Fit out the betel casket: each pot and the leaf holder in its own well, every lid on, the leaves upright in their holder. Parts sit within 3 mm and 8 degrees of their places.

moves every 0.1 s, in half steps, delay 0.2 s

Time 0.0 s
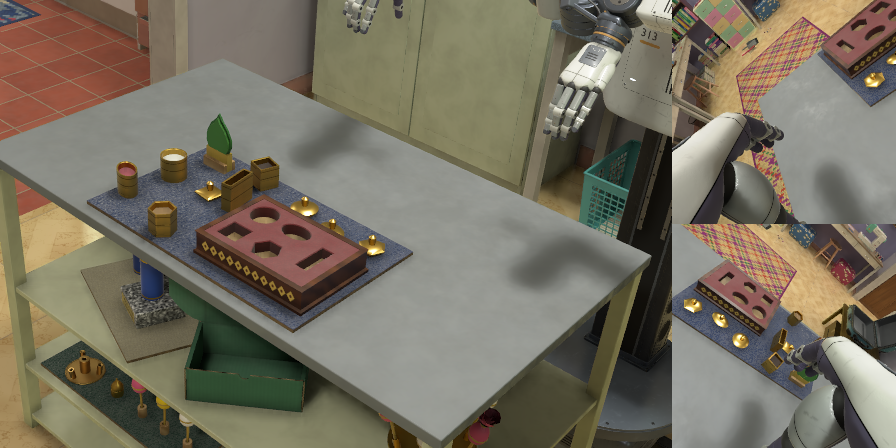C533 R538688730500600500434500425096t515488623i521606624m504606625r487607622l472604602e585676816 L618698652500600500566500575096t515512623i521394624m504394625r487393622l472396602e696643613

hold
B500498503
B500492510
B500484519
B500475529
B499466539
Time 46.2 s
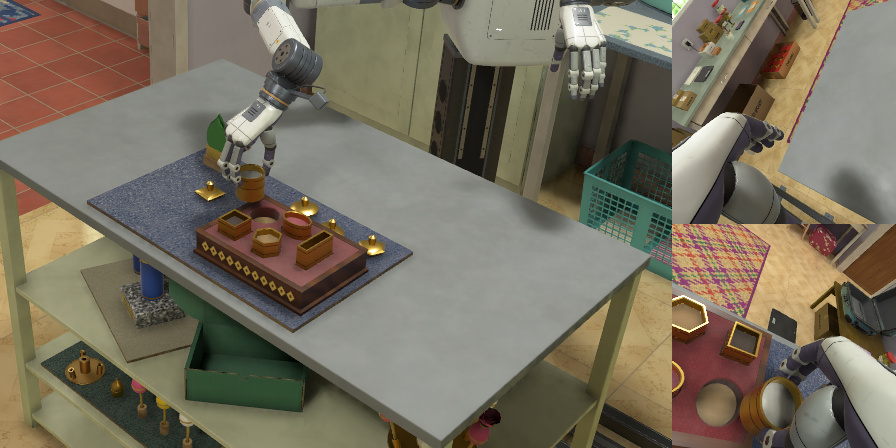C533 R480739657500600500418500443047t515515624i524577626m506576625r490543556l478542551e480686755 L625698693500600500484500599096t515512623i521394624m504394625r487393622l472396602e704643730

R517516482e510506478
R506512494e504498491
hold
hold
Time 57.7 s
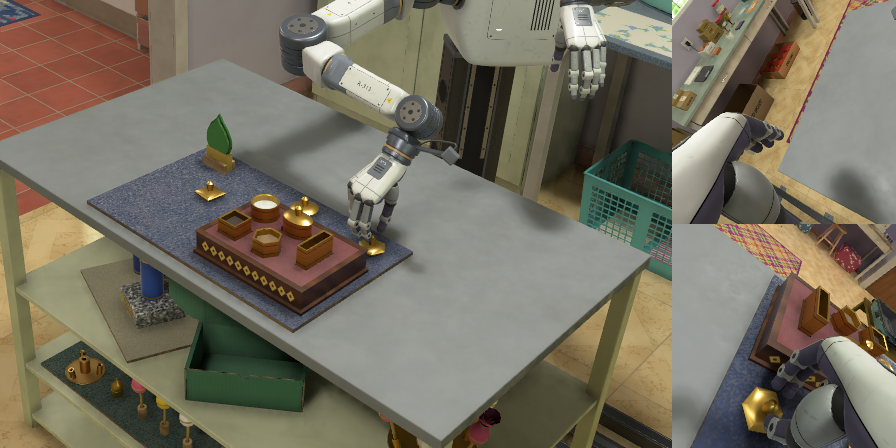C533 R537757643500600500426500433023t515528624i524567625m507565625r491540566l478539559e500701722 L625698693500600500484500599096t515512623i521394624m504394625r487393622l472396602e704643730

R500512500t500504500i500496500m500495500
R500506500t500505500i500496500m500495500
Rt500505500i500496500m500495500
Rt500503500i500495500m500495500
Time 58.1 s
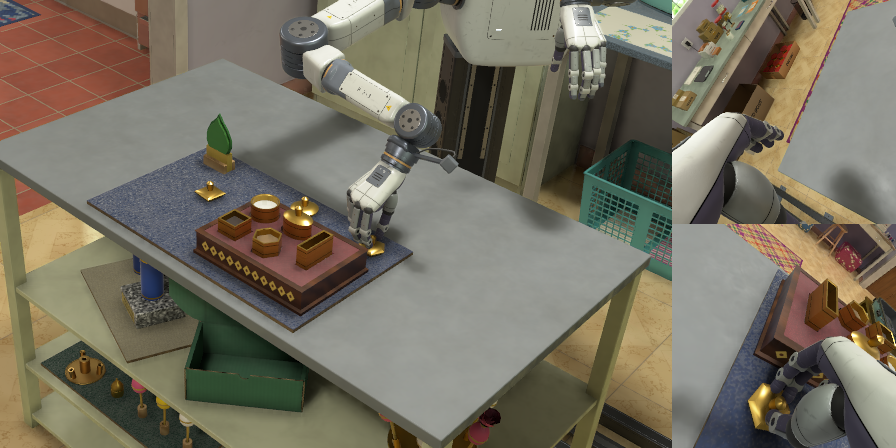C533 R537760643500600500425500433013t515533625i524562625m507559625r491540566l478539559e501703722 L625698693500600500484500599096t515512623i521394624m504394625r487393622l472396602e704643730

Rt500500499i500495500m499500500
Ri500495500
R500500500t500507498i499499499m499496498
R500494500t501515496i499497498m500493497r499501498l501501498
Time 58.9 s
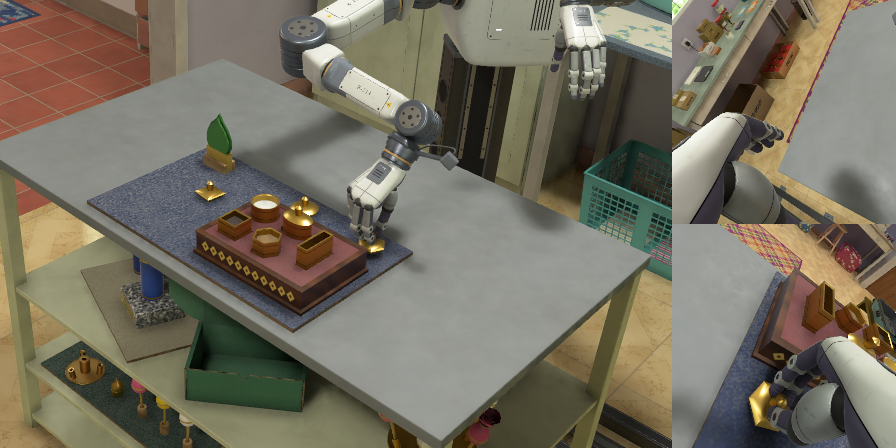C533 R537757643500600500425500433006t515536624i524558625m506557626r490540564l479540557e500702722 L625698693500600500484500599096t515512623i521394624m504394625r487393622l472396602e704643730

R464406485500506500500l500500498
R438422473500506500500t501513495i498493497m499492496r500500497l500500498
R417446465500506500500t501515495i498492497m499491496l500501498
R405466461500506500500t501517494m499490495r500501497l500501498
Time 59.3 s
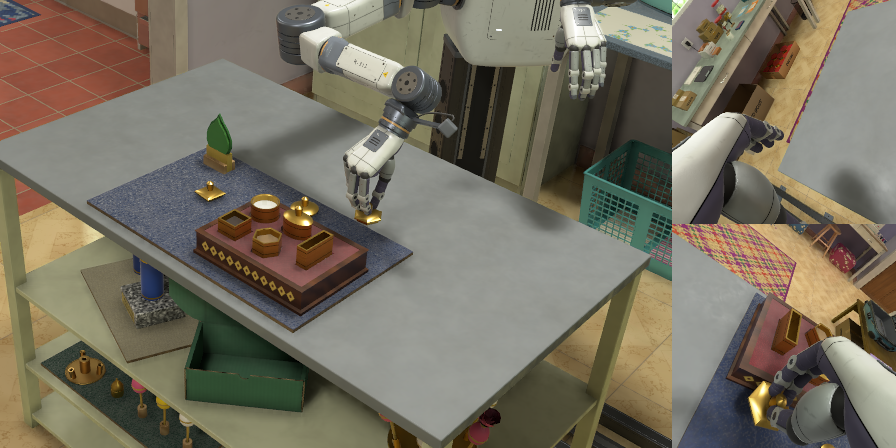C533 R534741642500600500424500435006t516536624i524558625m507557626r490540561l479540555e499696722 L625698693500600500484500599096t515512623i521394624m504394625r487393622l472396602e704643730

R398480458500508500500i498492497l500501498e495484503
R398490458500506500500l500501498e499486498
R400496457498506501500r499501499e502490496
R402504457498506501500
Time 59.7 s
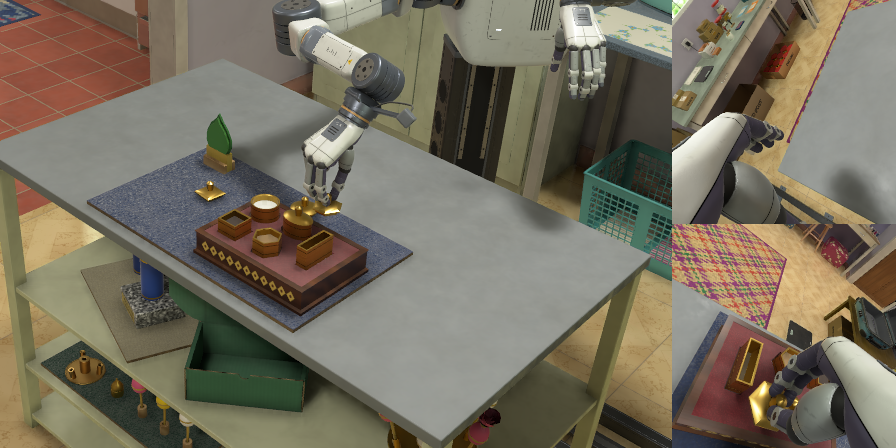C533 R514733634500600500421500438005t516537624i524558625m506556625r490541558l478541552e497692724 L625698693500600500484500599096t515512623i521394624m504394625r487393622l472396602e704643730

R416512463498506501500
R433522471498506501500r500501499
R457528484
R481528493
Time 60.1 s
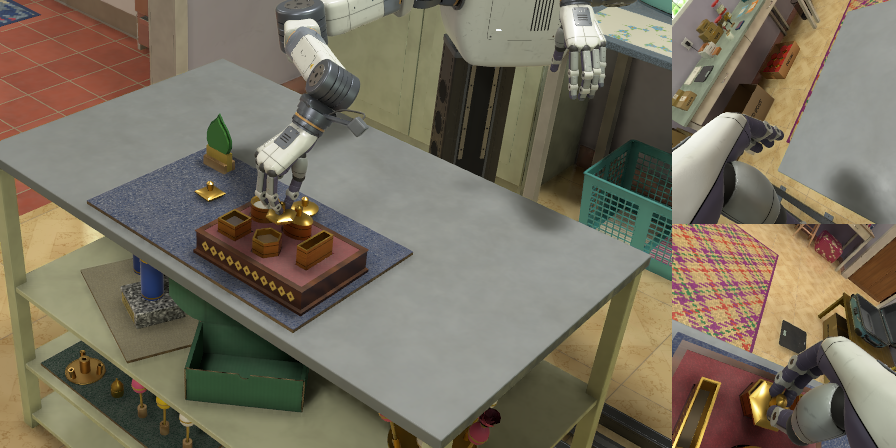C533 R493734624501600500418501442006t516536624i523558625m506556625r490542557l478542551e499691722 L625698693500600500484500599096t515512623i521394624m504394625r487393622l472396602e704643730

R493516497t501514496i499493498m500492497r500501499
R499506498t500511496i499494498m500493497
hold
Rt500512496
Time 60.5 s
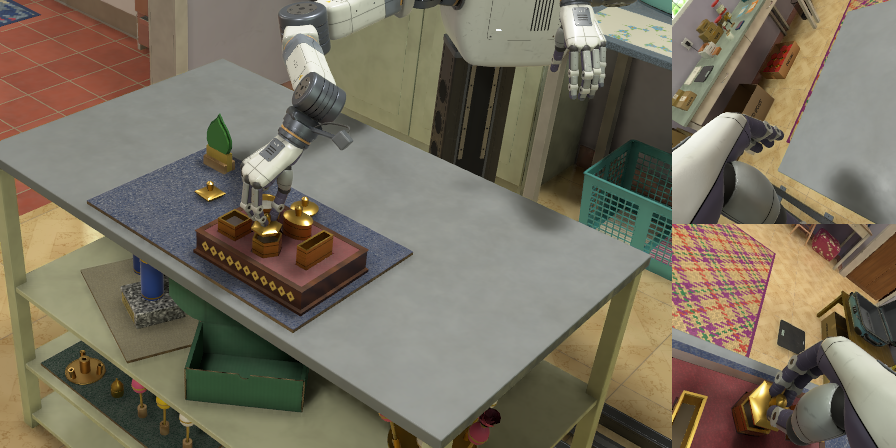C533 R488738623500600500418500443006t516536624i524558625m506556625r490543556l478542551e500693720 L625698693500600500484500599096t515512623i521394624m504394625r487393622l472396602e704643730

R501502502501500502500
R503506501502494503500
R506514501503490505500
R503518501502492503500
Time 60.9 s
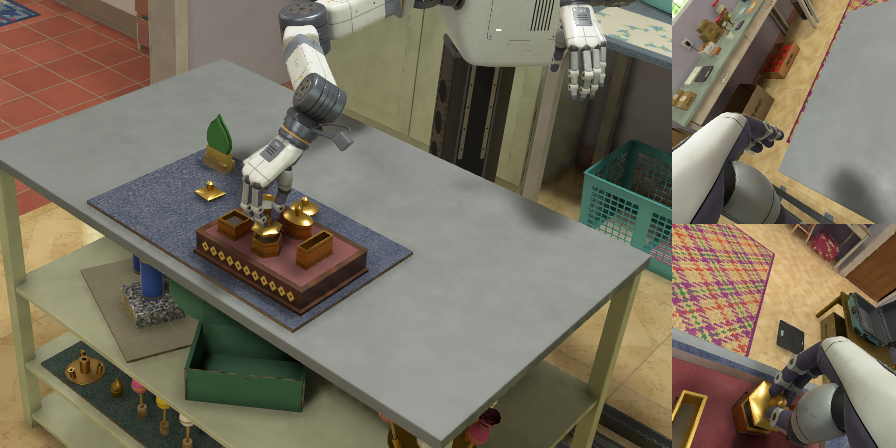C533 R488739623499600500418499443006t516536624i524558625m507556625r490543556l478542551e500693720 L625698693500600500484500599096t515512623i521394624m504394625r487393622l472396602e704643730

R501518502
R500514500
R500512500
hold
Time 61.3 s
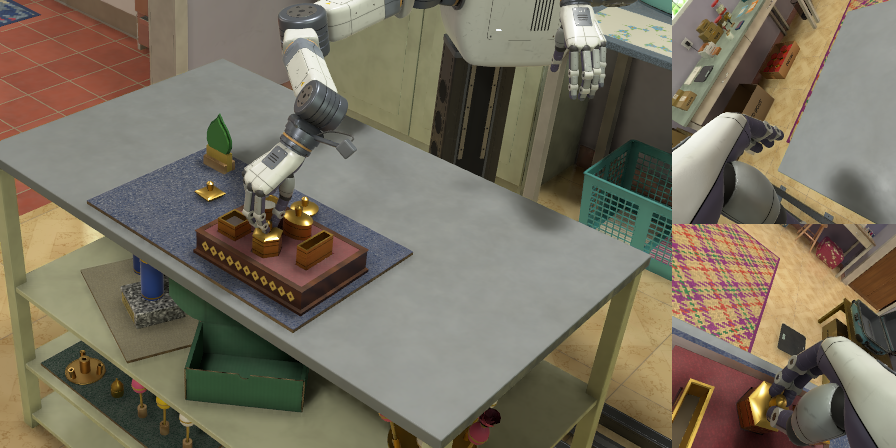C533 R489742623497600501421499439006t516536624i524558625m507556625r490543556l478542551e500694721 L625698693500600500484500599096t515512623i521394624m504394625r487393622l472396602e704643730

Rm499492496
Rt501515495i499494498
Rt501516495i499493498m499491496
Rt501513496i499494498m499493497
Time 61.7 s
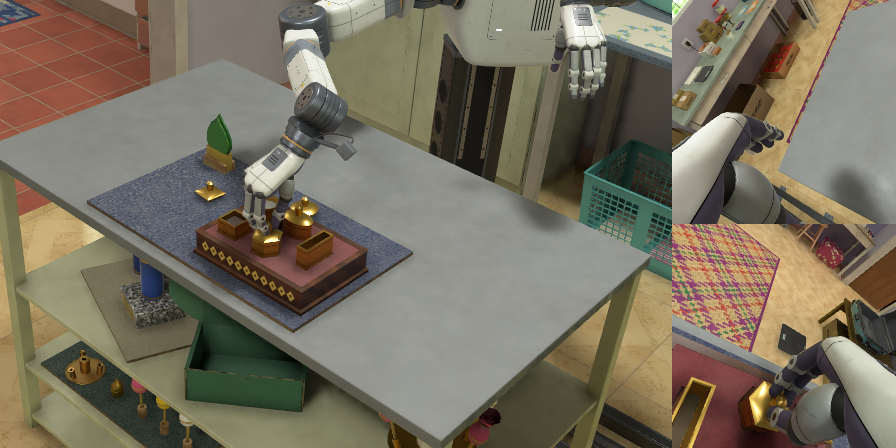C533 R489743623497600501421498439006t516536624i524558625m506556625r490543556l478542551e500695721 L625698693500600500484500599096t515512623i521394624m504394625r487393622l472396602e704643730

Rt500504499i499498499m500498499
R500502500t500498500i500501500m500501500
R500498500t500496500i500503500m501503500
R500492500t500495500i500505500m500505500
R500470504t500489500i501513500m500514500r500498504l500498504
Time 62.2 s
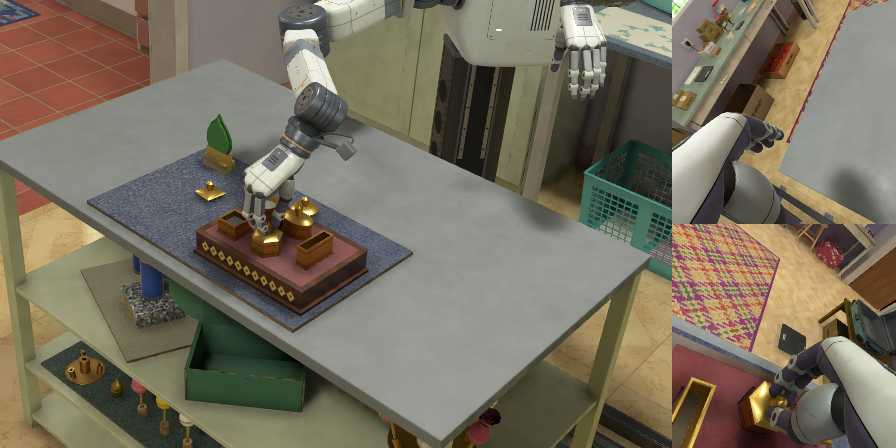C533 R489743623497600501421498439007t516535625i524558625m506556625r490543556l478542551e500695721 L625698693500600500484500599096t515512623i521394624m504394625r487393622l472396602e704643730

R504450514t500491500i500510500l500499503
R515458550499502498500i500505500m500508500r500498507l501498506
R528478586i499500500m500501500l500500503e444486568
R533494609501504497500r500500504l500500503e439484583
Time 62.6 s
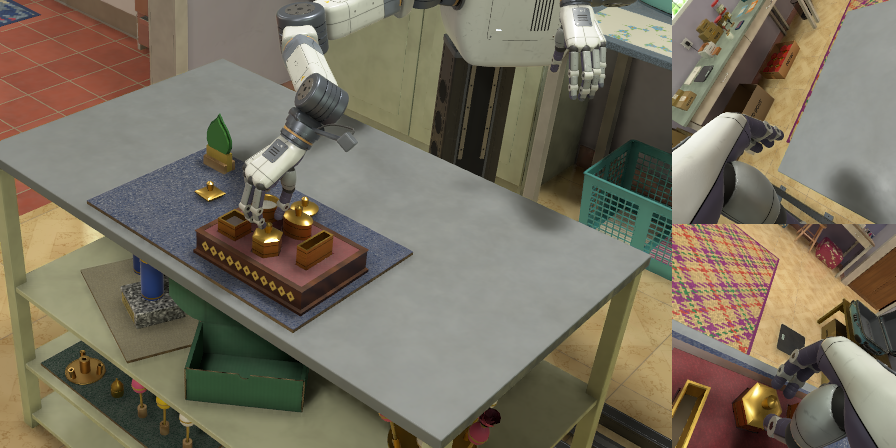C533 R489737624497600501421498439028t516526625i525569625m506568625r490541559l478540554e499693722 L625698693500600500484500599096t515512623i521394624m504394625r487393622l472396602e704643730

R535502613501504497500r500500502l500500502
R535512613502504499500r500500502
R536520610502504499500r500500502
R535534605501504497500l501500501
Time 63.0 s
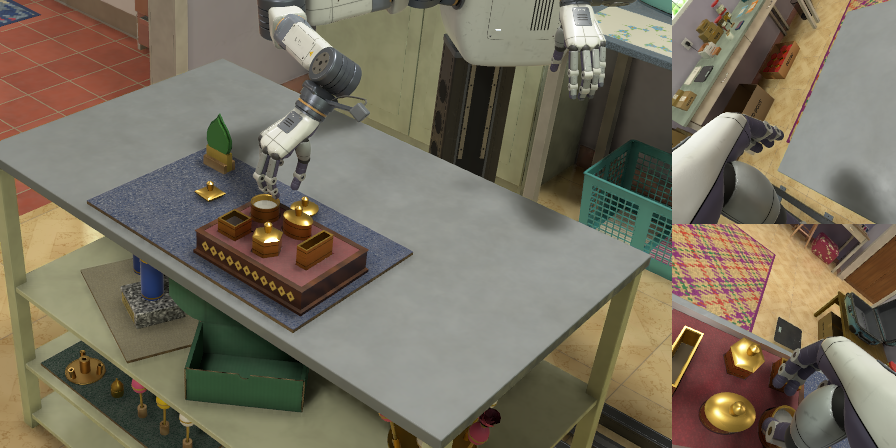C533 R496735644498600500419499441031t515524624i524569625m506570625r490541564l478540558e487690737 L625698693500600500484500599096t515512623i521394624m504394625r487393622l472396602e704643730

R531548599501504497500
R522560576
R516566551502502499500
R510558527502502499500
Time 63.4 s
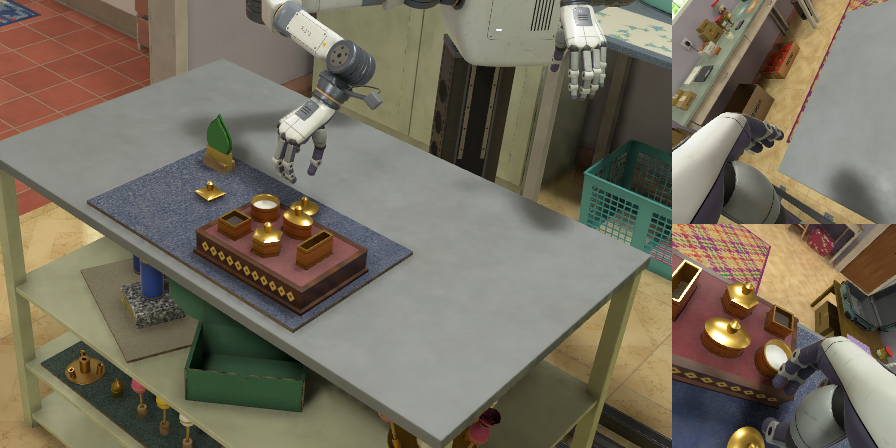C533 R503741666499600499417499444031t515523624i524569625m506569625r490541566l479540559e480687752 L625698693500600500484500599096t515512623i521394624m504394625r487393622l472396602e704643730

R504540510501502497500
R501520502
hold
R500500500
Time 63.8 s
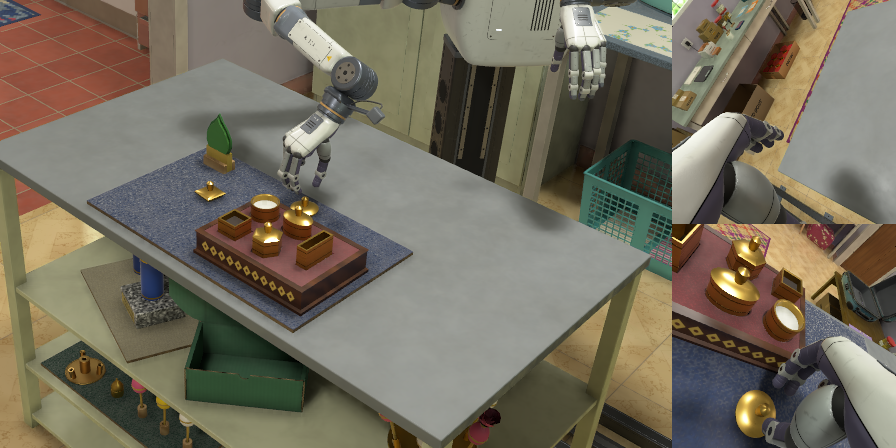C533 R505752673500600500417500445031t515523624i524569625m506569625r490541566l479540559e480688755 L625698693500600500484500599096t515512623i521394624m504394625r487393622l472396602e704643730

hold
R500502500t500505500i500496500m500495500
R500514500
R500526500t500505500i500496500m500495500
R500528500t499505500i500496500m500495500
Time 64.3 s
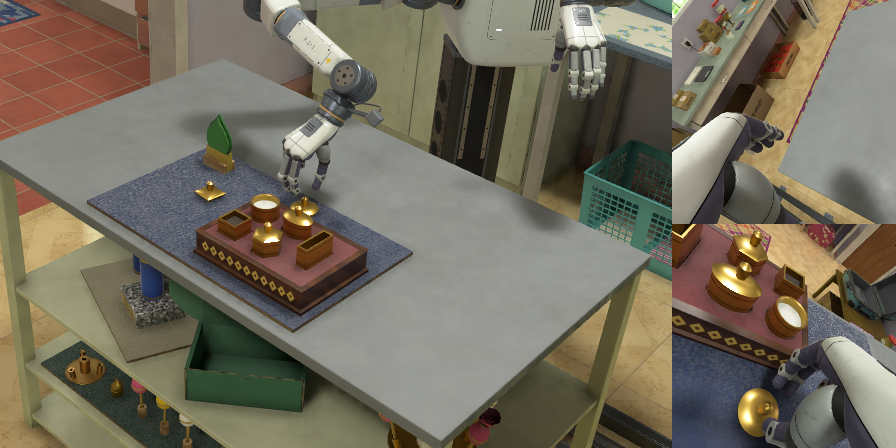C533 R505753673500600500417500445029t515524624i524569625m506568625r490541566l479540559e480688755 L625698693500600500484500599096t515512623i521394624m504394625r487393622l472396602e704643730

R500524500i500496500m500495500
R500518500t500504500i500495500m500495500
R500512500t500505500i500495500m500495500
Rt500505500i500495500m500495500
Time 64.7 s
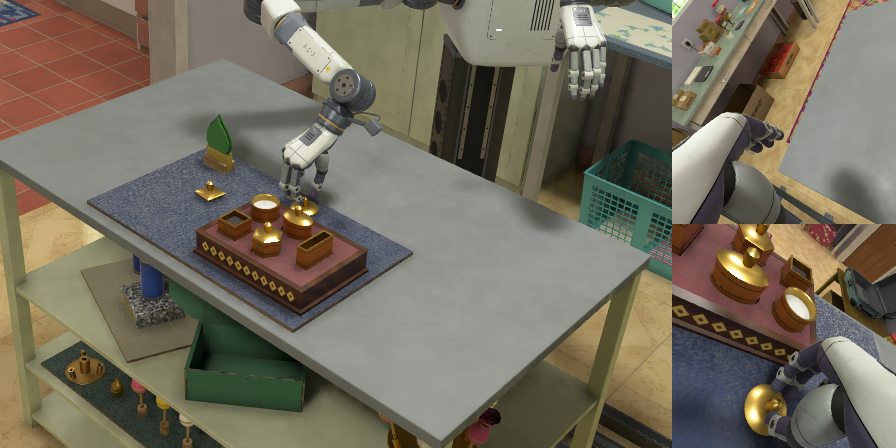C533 R505758673500600500417500445017t515531624i524563625m506562625r490541566l479540559e480689754 L625698693500600500484500599096t515512623i521394624m504394625r487393622l472396602e704643730

Rt500505500i500495500m500495500
Rt500500499m500500499
Rt501507498i499497499m500497498
Rt501514495i499495497m500494496r500500497l500500498
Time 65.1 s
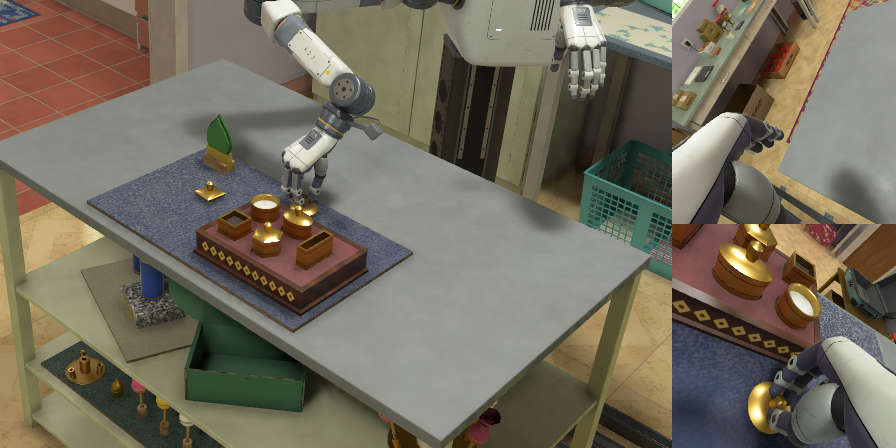C533 R505760673500600500417500445008t515534625i524558626m506557626r490541566l479540559e480689754 L625698693500600500484500599096t515512623i521394624m504394625r487393622l472396602e704643730

Ri499496498m500494498
R500494500i499495498r500500497l501500497
R500480500r500500497
R499462498t501511497m499493497l501501498
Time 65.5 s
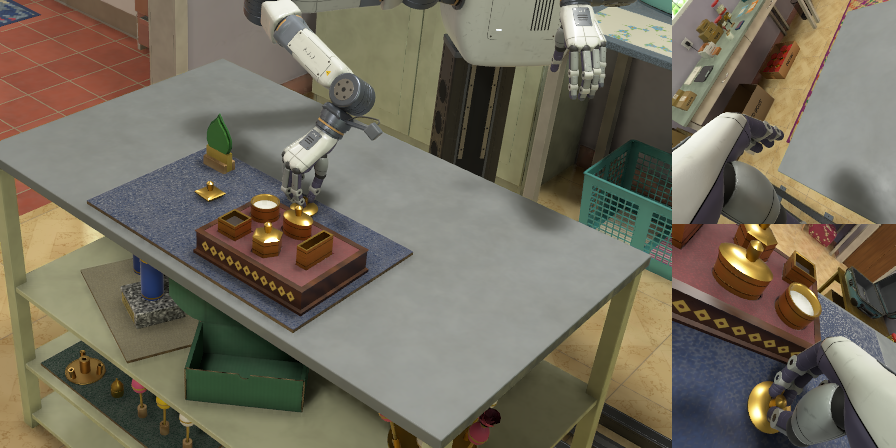C533 R505760673500600500417500445006t515536624i524558625m506557625r490541564l479540558e480689754 L625698693500600500484500599096t515512623i521394624m504394625r487393622l472396602e704643730

R494436490r500500497l500500498
R484416479t501512496i499494498r500500497l500500498
R470416464t501514495i498493497l500500498
R458428448t501516494i498492497m500492496r500501497l500501498
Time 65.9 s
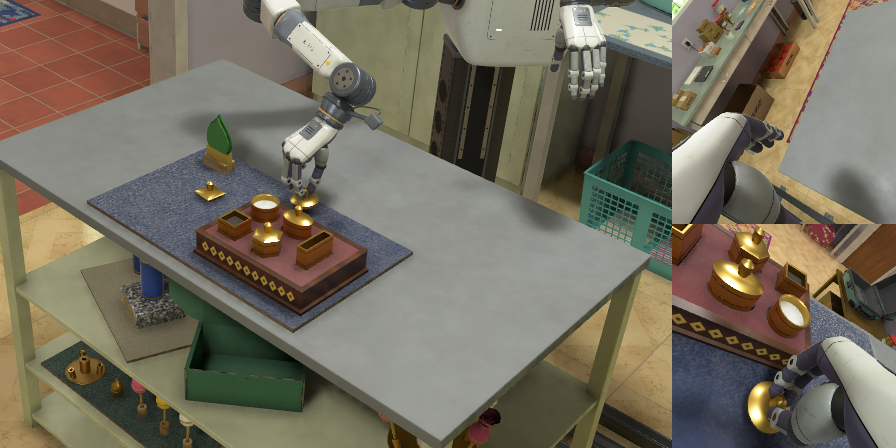C533 R504752672500600500417500445006t515536624i524558625m506556625r490541561l479540555e480688755 L625698693500600500484500599096t515512623i521394624m504394625r487393622l472396602e704643730

R448450436l500501498
R441468428i499491497
R446486432r499501499l500501499e513504461
R456500445
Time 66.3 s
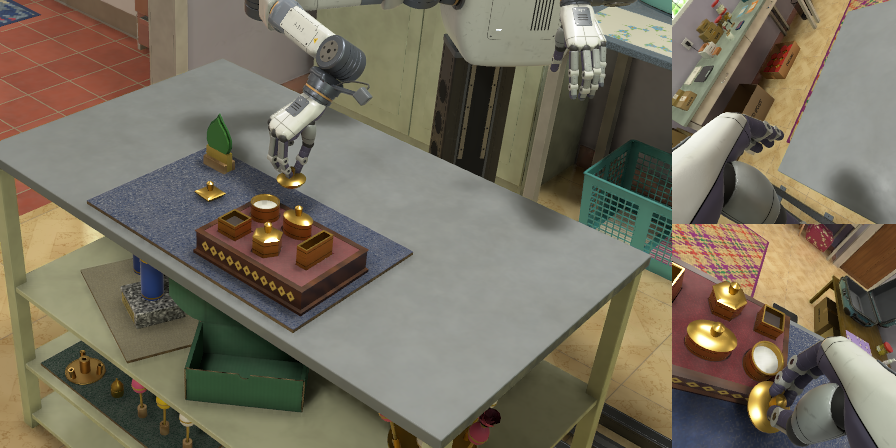C533 R496737663500600500417500445006t516536624i523558625m506556625r490541557l479541552e481687752 L625698693500600500484500599096t515512623i521394624m504394625r487393622l472396602e704643730

R472510466
R485518483r500501499
R496514493
hold
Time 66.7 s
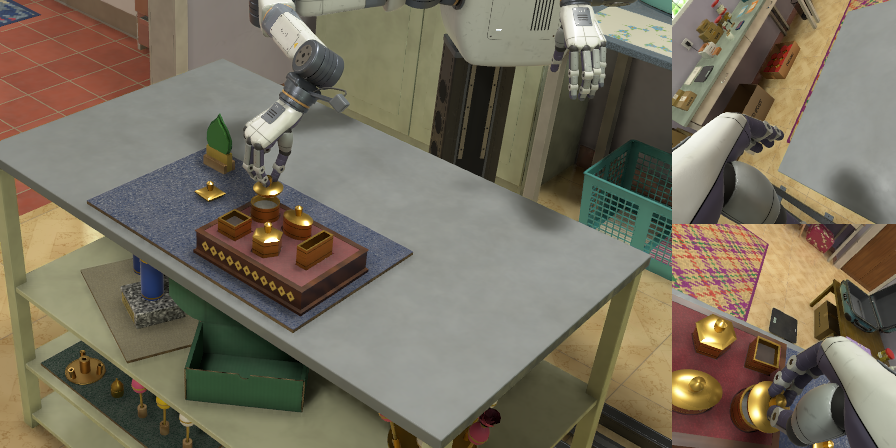C533 R487736651500600500417501445005t516536624i524557625m506556625r490542557l478542551e483688745 L625698693500600500484500599096t515512623i521394624m504394625r487393622l472396602e704643730

hold
hold
R501508502499500506500
R504516502500500507500
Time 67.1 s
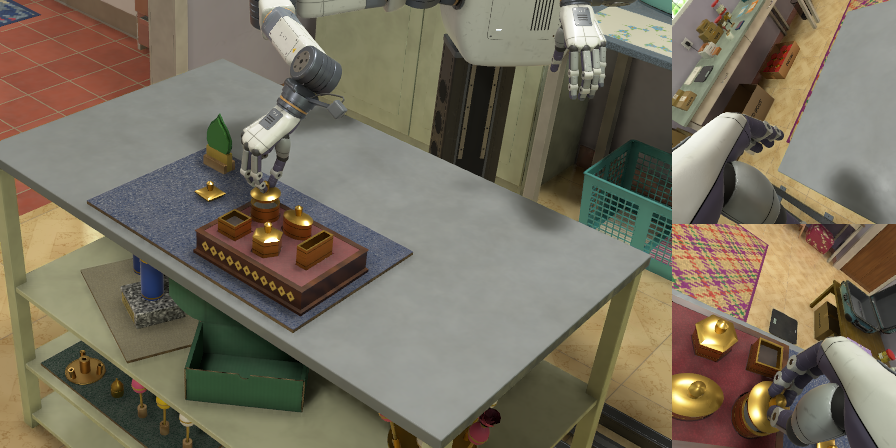C533 R486738650500600500417500445005t516536624i524557625m506556625r490543556l478542551e483689745 L625698693500600500484500599096t515512623i521394624m504394625r487393622l472396602e704643730

R506518501500500507500
R503518501
R500516500500500500500
R500512500
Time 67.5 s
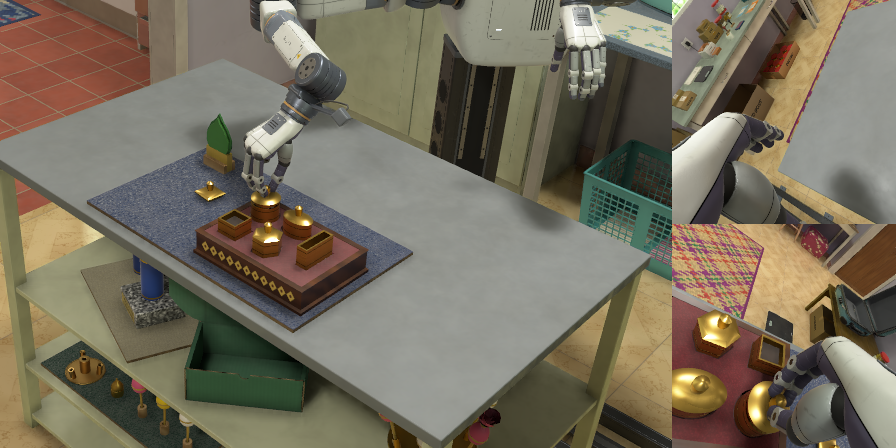C533 R487741651496600500417497445005t516536624i524557625m506556625r490543556l478542551e484690744 L625698693500600500484500599096t515512623i521394624m504394625r487393622l472396602e704643730

R500506500
hold
hold
hold
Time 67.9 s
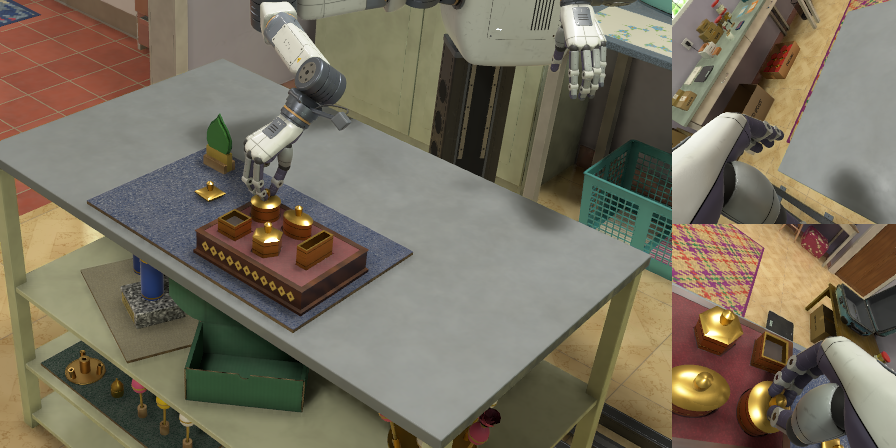C533 R487743651496600499417496445005t516536624i524557625m506556625r490543556l478542551e484690744 L625698693500600500484500599096t515512623i521394624m504394625r487393622l472396602e704643730

Rt500508498i499496499m500496499
R500502500t500500501i500499500m500499500
R500498500t500498500i500502500m500502500
R500494500t500496500i500504500m500504500
R498476501t500490499i501511499m500512499r500499502l500499501
R494456506500498500500t500489500i499512500m500514500r500497503l500500503
